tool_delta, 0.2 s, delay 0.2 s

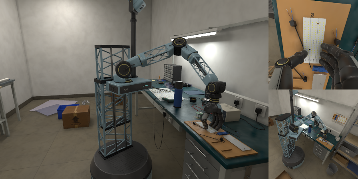R 533 513 975, -3 100 -1, 97 3 24, 40, tips 0 -31 176, 30 32 178, 0 32 178, -30 32 178. Base. Camera 548, 0 25 97, 100 0 0

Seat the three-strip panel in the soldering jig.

R495499474500501492485t500512496i500493498m500494499r500493498
